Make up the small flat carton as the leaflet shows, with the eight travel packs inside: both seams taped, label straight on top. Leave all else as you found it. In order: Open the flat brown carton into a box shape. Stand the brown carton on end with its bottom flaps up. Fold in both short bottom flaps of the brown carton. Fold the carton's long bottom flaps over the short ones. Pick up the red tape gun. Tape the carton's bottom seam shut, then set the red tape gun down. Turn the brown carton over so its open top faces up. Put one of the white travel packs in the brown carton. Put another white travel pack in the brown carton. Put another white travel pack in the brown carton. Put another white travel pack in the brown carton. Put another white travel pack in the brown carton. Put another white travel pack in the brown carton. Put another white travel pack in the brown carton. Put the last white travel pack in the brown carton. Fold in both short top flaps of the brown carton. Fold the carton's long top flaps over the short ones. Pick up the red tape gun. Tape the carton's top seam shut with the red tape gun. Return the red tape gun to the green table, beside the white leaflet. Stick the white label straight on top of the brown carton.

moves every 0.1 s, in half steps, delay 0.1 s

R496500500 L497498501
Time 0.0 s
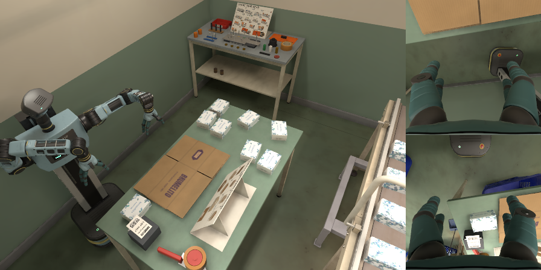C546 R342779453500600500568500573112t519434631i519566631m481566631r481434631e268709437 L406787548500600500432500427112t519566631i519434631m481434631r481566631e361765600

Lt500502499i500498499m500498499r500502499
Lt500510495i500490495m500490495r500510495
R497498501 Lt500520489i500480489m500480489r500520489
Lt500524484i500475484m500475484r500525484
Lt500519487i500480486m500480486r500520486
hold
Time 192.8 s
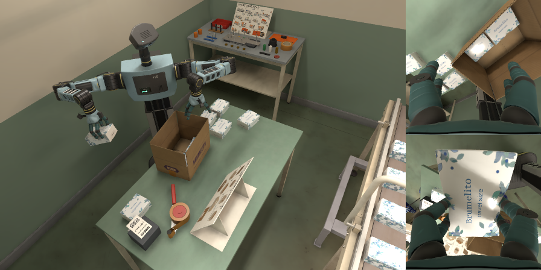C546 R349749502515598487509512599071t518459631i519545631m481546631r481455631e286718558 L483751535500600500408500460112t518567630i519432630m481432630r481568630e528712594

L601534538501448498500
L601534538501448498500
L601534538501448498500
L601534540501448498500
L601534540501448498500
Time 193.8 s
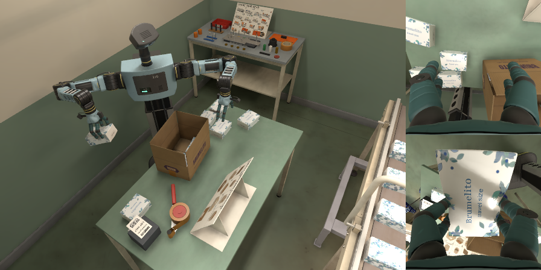C546 R349749502515598487509512599071t518459631i519545631m481546631r481455631e286718558 L524765549499600500460500408112t518567630i519432630m481432630r481568630e531727625

L600532538499448497500e490520533
L600534538501448498500e492518530
L601534538501448498500e493512523
L601534538501448498500e495510515
L598534541501448498500
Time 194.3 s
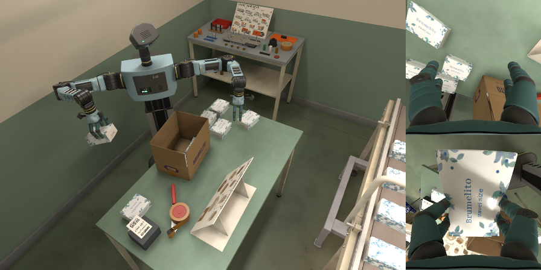C546 R349749502515598487509512599071t518459631i519545631m481546631r481455631e286718558 L542771556499600500492500400112t518567630i519432630m481432630r481568630e529730630

L592536545501448498500
L576542559499448497500
L557550575499448497500
L536558591499448497500
L520562605501448498500e465530572
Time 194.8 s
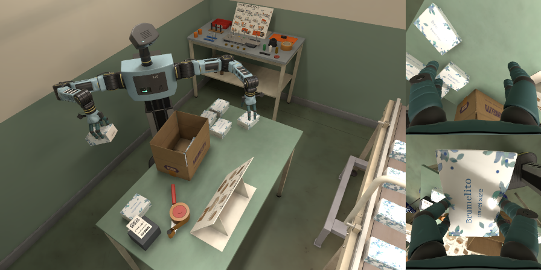C546 R349749502515598487509512599071t518459631i519545631m481546631r481455631e286718558 L560781567499600500531500405112t518567630i519432630m481432630r481568630e527733638

L509566614501448498500e454536580
L504568615501448498500
L503570613500448500500
L502576606500450500500
L501594580500464500500e465520541
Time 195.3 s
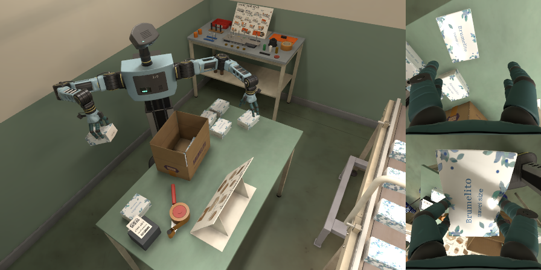C546 R349749502515598487509512599070t518459631i519545631m481546631r481455631e286718558 L562794589500600500562500422112t518567630i519432630m481432630r481568630e517739653

L499606553502478501500e479520521
L499584529
L498550513501496498500
hold
hold
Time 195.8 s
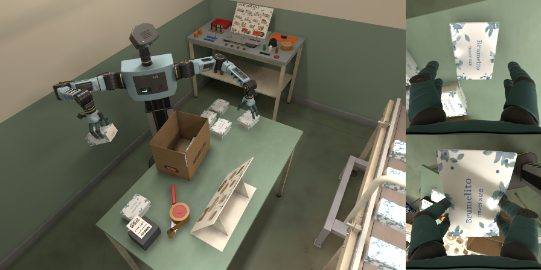C546 R349749502515598487509512599070t518459631i519545631m481546631r481455631e286718558 L563809597499600500572501430112t518567630i519432630m481432630r481568630e515741655

hold
L498498504
hold
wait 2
L497498501
hold
